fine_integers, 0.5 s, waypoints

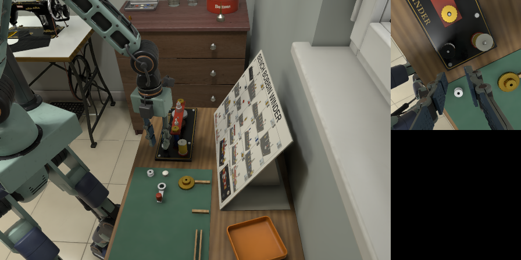R 346 232 890, 0 0 -100, 98 19 0, 32. Base. Camera 766 -279 1512, -37 65 -67, 89 46 -4
34627,23231,88977,20033,24165,-7,3241,0,0,0

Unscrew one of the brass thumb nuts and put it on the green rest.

34436,32481,89639,22003,22499,69,3241,-22,-1,0
